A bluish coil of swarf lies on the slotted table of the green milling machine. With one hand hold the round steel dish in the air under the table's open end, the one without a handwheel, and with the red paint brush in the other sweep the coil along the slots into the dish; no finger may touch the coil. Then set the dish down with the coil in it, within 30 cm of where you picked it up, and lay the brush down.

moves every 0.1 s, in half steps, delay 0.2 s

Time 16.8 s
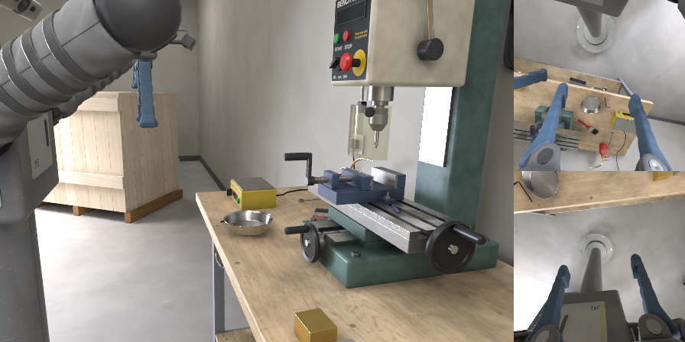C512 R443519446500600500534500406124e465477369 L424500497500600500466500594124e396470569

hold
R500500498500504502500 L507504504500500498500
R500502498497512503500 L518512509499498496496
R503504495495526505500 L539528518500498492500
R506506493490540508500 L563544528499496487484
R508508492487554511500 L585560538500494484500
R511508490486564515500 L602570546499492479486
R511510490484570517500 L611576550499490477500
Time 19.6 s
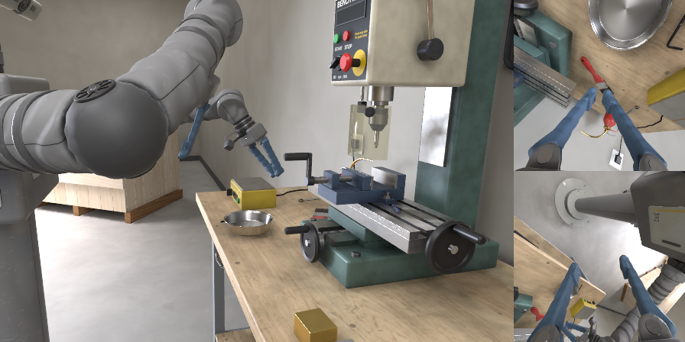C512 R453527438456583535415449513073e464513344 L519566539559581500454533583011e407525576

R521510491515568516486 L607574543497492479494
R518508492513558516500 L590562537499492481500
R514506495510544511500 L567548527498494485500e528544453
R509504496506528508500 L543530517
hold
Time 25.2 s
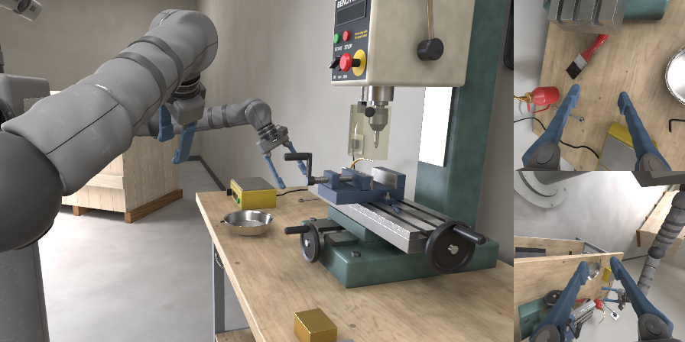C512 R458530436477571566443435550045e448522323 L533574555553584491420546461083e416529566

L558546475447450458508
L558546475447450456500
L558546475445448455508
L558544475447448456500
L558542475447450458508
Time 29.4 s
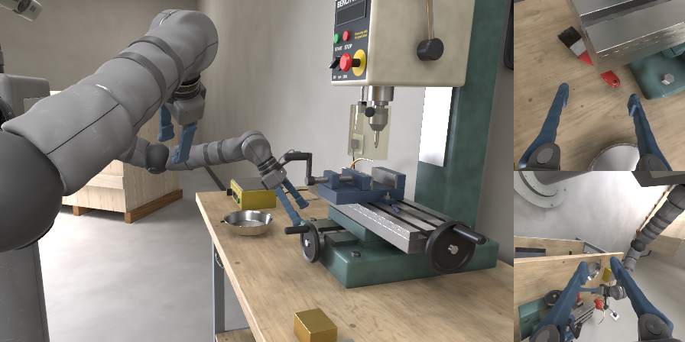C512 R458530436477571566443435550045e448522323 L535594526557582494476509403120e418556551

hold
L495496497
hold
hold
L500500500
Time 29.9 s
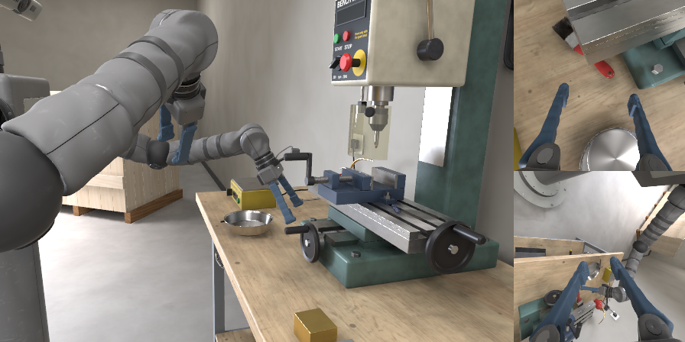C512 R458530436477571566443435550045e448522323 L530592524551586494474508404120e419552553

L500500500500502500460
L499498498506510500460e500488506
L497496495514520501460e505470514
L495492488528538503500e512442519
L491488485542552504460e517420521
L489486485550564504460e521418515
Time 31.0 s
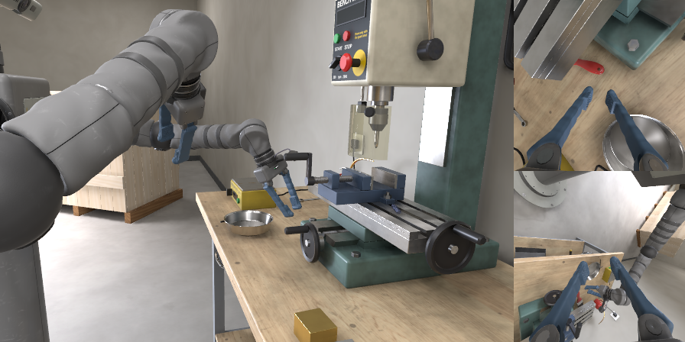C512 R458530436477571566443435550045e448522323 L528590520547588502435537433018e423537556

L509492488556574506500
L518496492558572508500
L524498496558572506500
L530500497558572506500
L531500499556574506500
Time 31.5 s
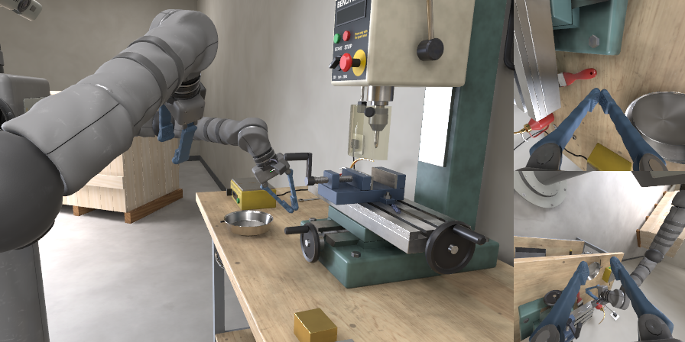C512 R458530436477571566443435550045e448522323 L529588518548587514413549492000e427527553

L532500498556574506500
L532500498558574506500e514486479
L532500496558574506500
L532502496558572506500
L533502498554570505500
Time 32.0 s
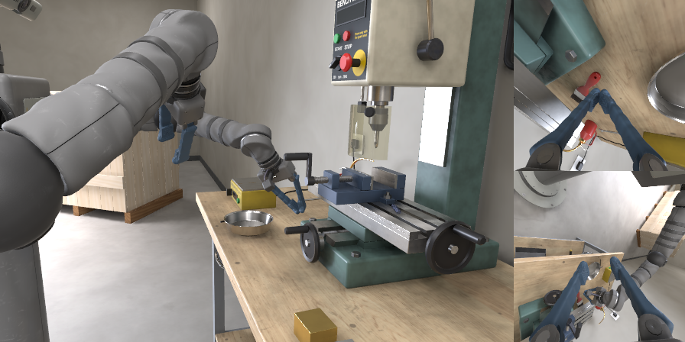C512 R458530436477571566443435550045e448522323 L535587517554581522423537552000e430522548

L539512501547560503500
L545526509536546503500
L550544513522528503500
L552556515512514501500
L542556514
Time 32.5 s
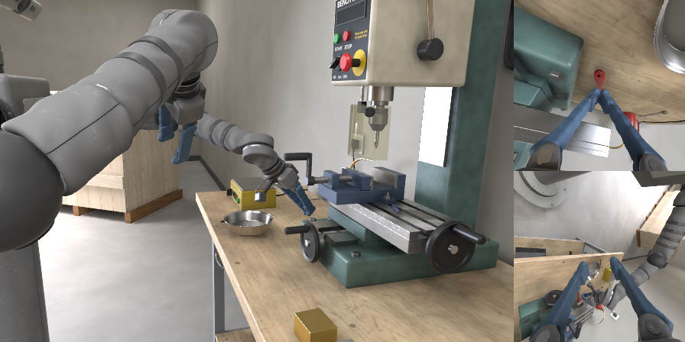C512 R458530436477571566443435550045e448522323 L542589517562575524455508589000e432521544

L528550511
L515534506
L504522501500502502500
L483510492499502506500
L464510481497504512500
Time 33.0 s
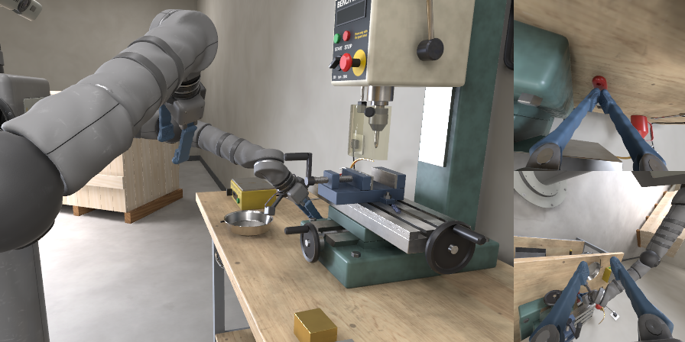C512 R458530436477571566443435550045e448522323 L550599519562574524460503592000e435529536

L440510469496506517500
L423510462492508523500
L416510458491510529500
L416512458491512537500
L419512459489514543500
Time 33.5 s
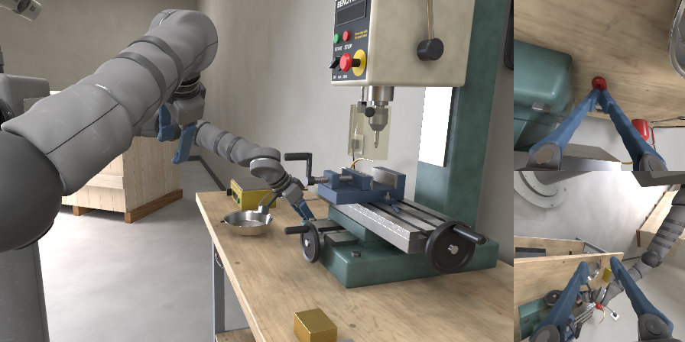C512 R458530436477571566443435550045e448522323 L543600516558579521463502593000e434526539

L421512460488516547500
L423512460488516549500
L427510461488516547500
L438504468490514541500
L453494474490512531500
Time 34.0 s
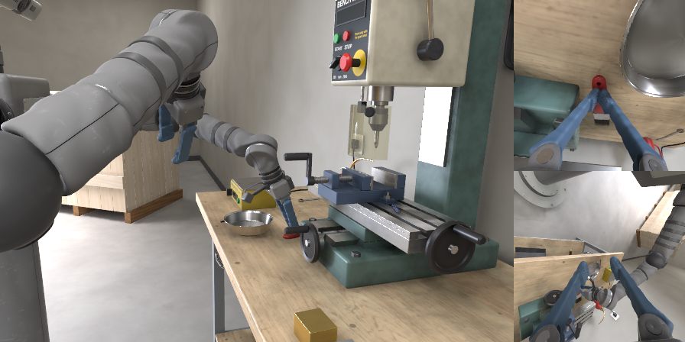C512 R458530436477571566443435550045e448522323 L528600508537592511472500596000e433521542

L472472489494504517500
L493450502499496504500e499476506
L517436523503478488500
L539438543508462475509
L564450559511448464500
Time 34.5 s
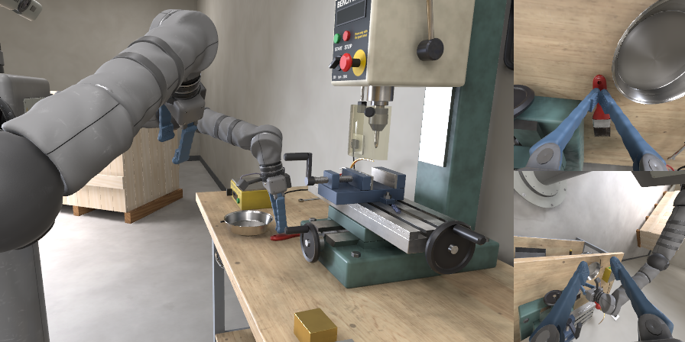C512 R458530436477571566443435550045e448522323 L519598504520598504478500598000e434518540

L579464565514442458540
L576480558515448463540
L563490545514460470540
L539496526509474482528
hold
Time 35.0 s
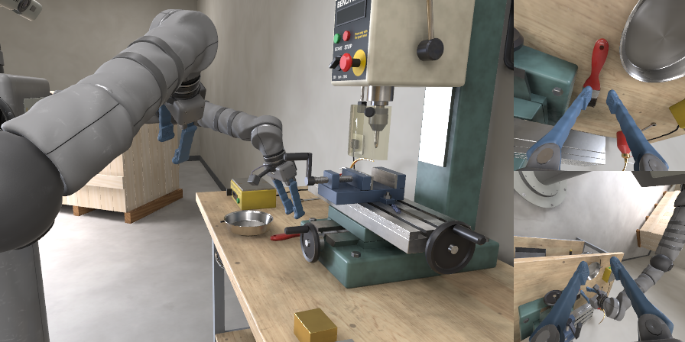C512 R459530436477571566443435550045e448522323 L531588514536591520449502586040e434514539

hold
L502500500
hold
hold
L506504500500508498493
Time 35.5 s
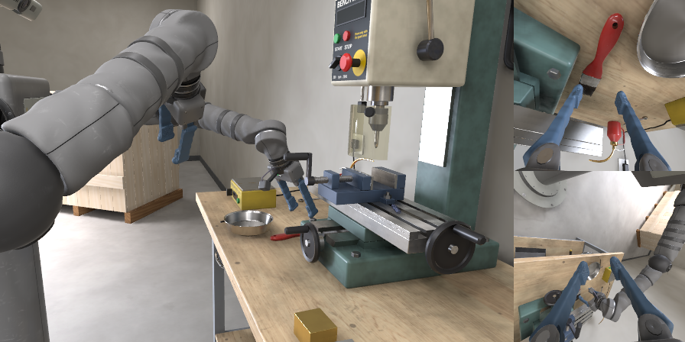C512 R458530436477571566443435550045e448522323 L536588518540587527440503580068e436515536

L513510497501516494500
L524520494502526490500
L535528492503534488500
L543540494501536488500
L548552499500532490500
L541558502502522492500
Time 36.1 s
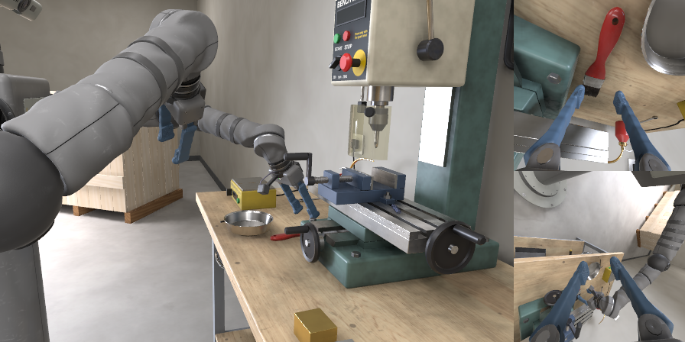C512 R458530436477571566443435550045e448522323 L539590517547585523449504586061e435518538

L532558504
L518544502
L510526502
L504512501
hold
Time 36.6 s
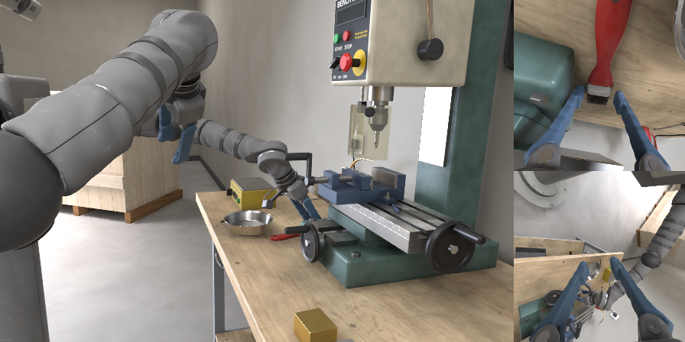C512 R458530436477571566443435550045e448522323 L546601517553583517463505593061e435527535

hold
L500502500498500500464
hold
hold
L500502500500500500500
hold
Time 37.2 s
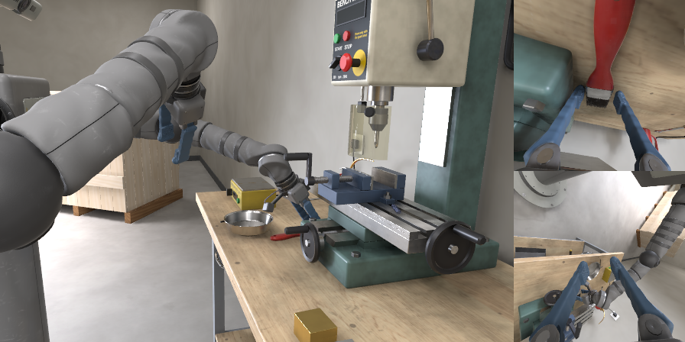C512 R458530436477571566443435550045e448522323 L547602517554583517463506593061e435528534

hold
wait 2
L496490499
L491474496
L482448491498498500500
L471428483494496500500
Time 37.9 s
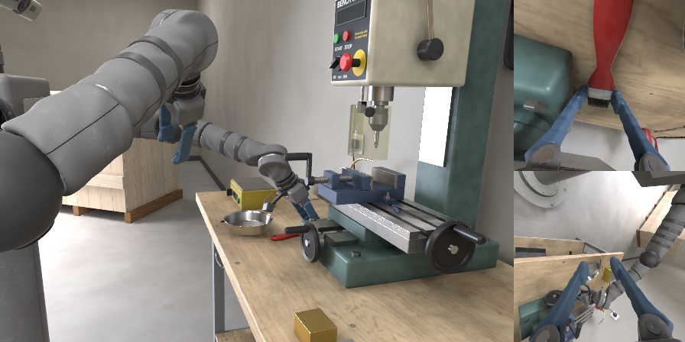C512 R459530436477571566443435550045e448522323 L546602517554583517463506593050e435528534

L455418466487492503500e484446548
L443414449481488503500
L429420431472484503500
L422428417466480504500
R501502502 L415436409462478505500
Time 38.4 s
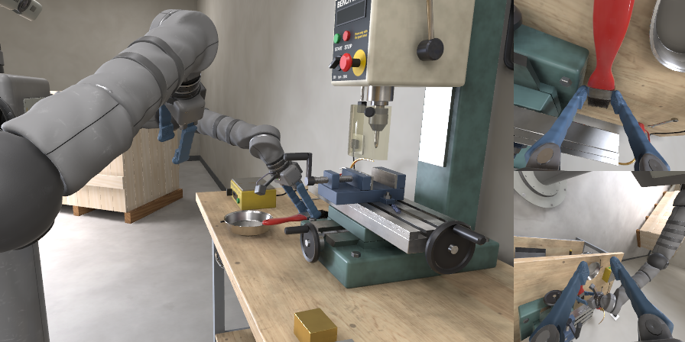C512 R458530436477571566443435550045e448522323 L539588511553584513459512590050e433519542

R503502505498504500500 L414438407460476504500
R510508517496508499500 L414440406458476504500
R517514533494516499500 L413442412456474503500
R526522554492526498500 L409448428452474502500
R536530571490534498500 L404458445448472502500e457530566
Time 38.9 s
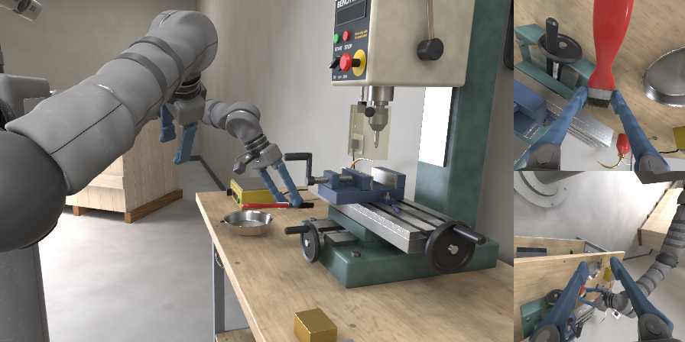C512 R459530437478572566444435552045e448522323 L522575493551586499445533577050e429512550

R541536582488540497500 L400472473443468498500
R546538590486542497500 L396480495439466497500
R544536587486542497500 L399488510439464495500
R540532580486540497500 L408490514444468494500
R532526562490532498500 L427494513456474495500
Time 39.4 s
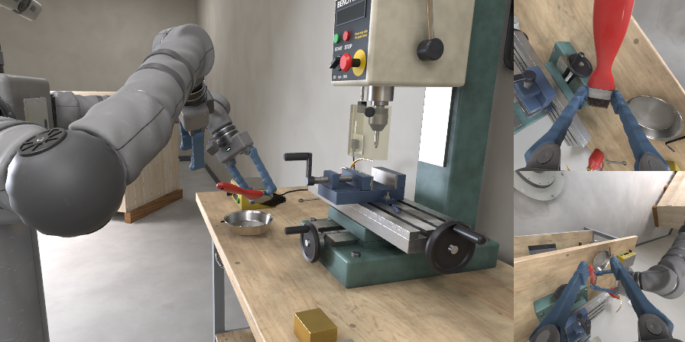C512 R467537452495577564458441568045e458522334 L503568486554582479432557547050e420518564

R522518545492522498500 L448496510467482498500
R512510526496514499500 L470496505
hold
R503502503
hold
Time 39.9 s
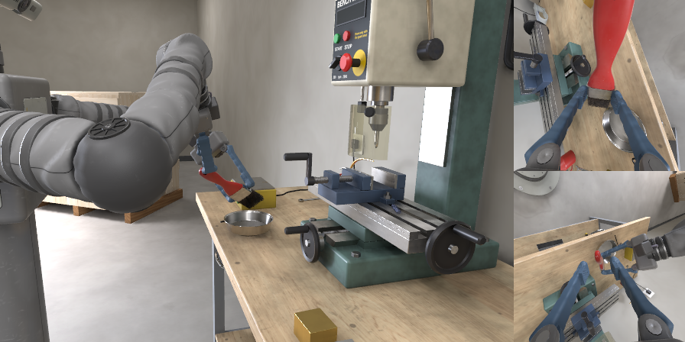C512 R472541462507581559471446579045e466521347 L491566488560573467429567521050e405528577

hold
R502510507
R506522516
R511542532
R515554541
R513554540
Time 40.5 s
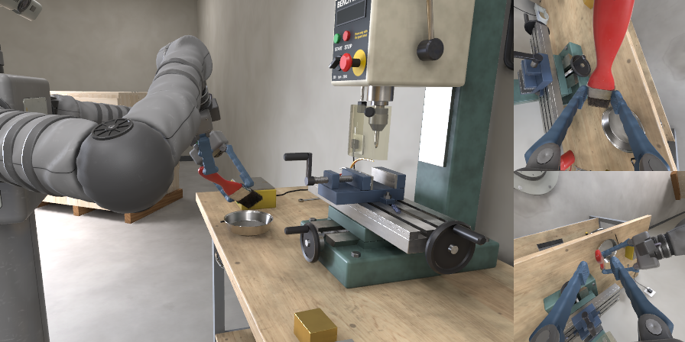C512 R472542463507581558471446579045e467522348 L490566488560573467429567520050e404529577

R508546533
R505530522
R501518513
hold
hold
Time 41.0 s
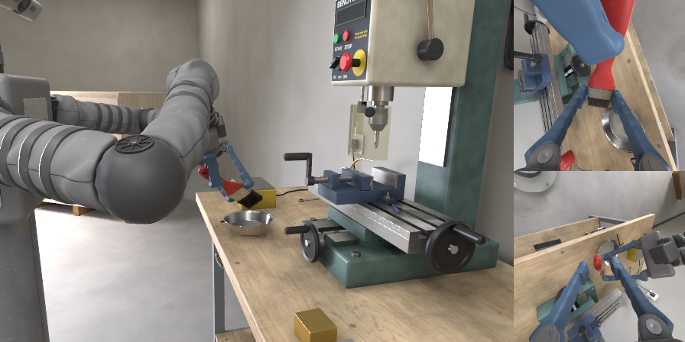C512 R475552470507581558471446579045e469526353 L490566488560573467429567520050e404529577

hold
R500500500500500500460
R500500500500500500460
R500500500500500500460
R500498500500500500460
R500498500500500500476
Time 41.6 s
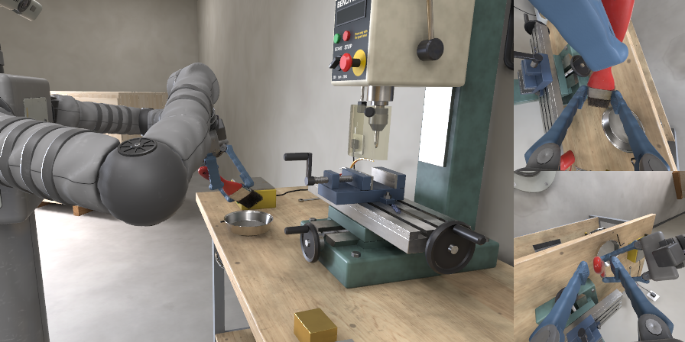C512 R475553471507581558471446579043e469527354 L490566488560573467429567520050e404529577

hold
L500502500500500500524
hold
R500500500
hold
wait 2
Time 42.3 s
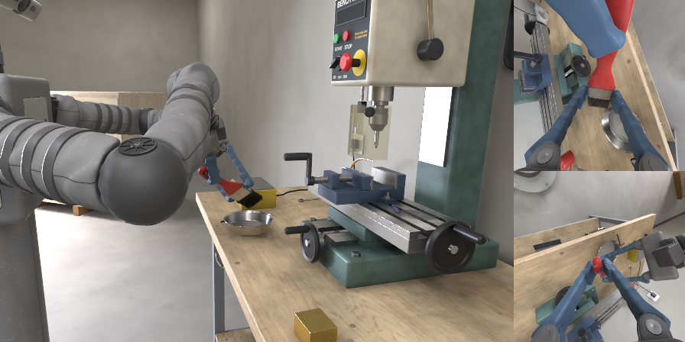C512 R475553471507581558471446579013e469527354 L490566488560573467429567520050e404529577

L498498500
L493492504
R500498498 L485482509
R503496488501502502500 L472468520
R508490475505506505500 L459458531
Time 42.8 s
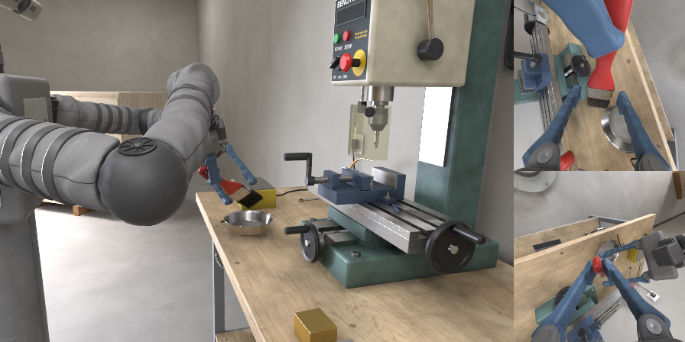C512 R475553471507581558471446579013e469527354 L490566488560573467429567520074e404529577

R514482450507514512500 L453462548504498501500
R521472425512520519500 L454478563507496504500
R529464400514528526500 L458506578511496507500
R533460383516532529500 L463530590512496509500
R535456375517534531500 L469554593512496509500
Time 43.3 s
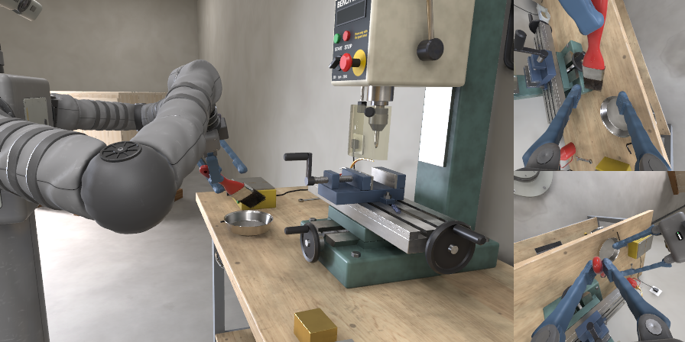C512 R476550465506579561479442578013e466528347 L483560495560574469428567520074e397524583

R536454371517534531500 L473568592512494509488
R536454371517534533500 L476580587512494509500
R536454371517534533500 L478586581512494509472
R534458379517534531500 L480586573510496509500
R532460388516530527500 L480580565510496509484
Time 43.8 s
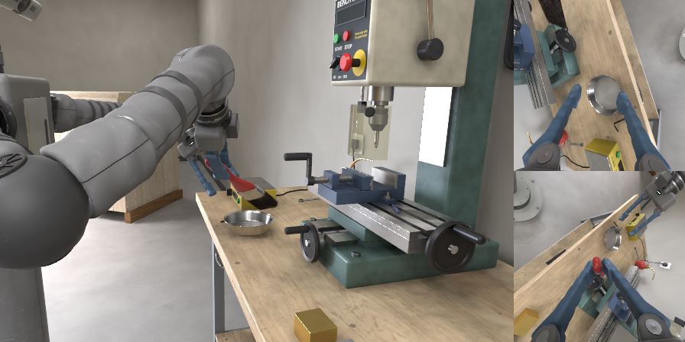C512 R483542440505573568510431572013e449527325 L477569512556579477424561523067e384525589

R526468412511524521500 L485564552507496506500
R518478436508518516500 L489546536505496505500
R511488464 L495528521
hold
L499504504502500500500
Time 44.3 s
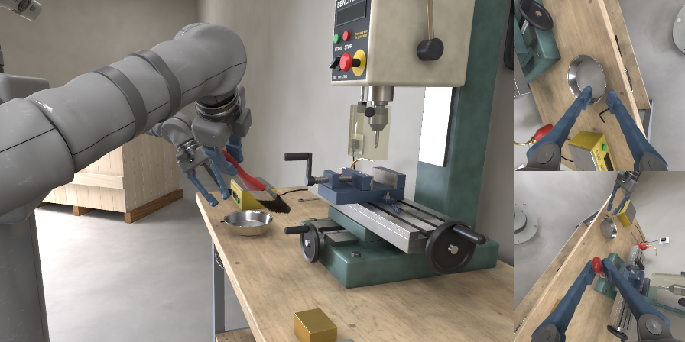C512 R489535419506567574536429561013e435522312 L473584525553583483421556524030e376528592

hold
hold
hold
L507516498
L514534495
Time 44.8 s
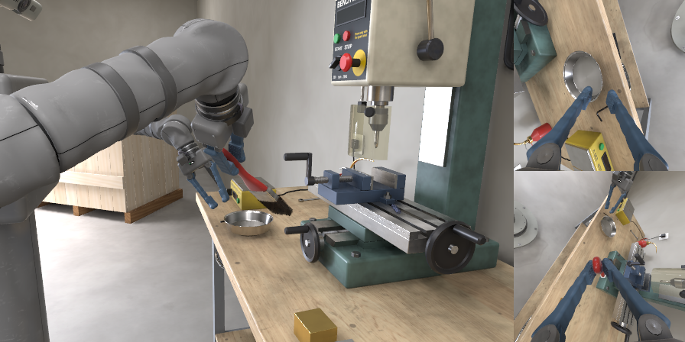C512 R490534417506566575538429559013e433521311 L473586526552584484420555524030e376529592

L525560492
L532574489
L529570491
L523556491
L514534495
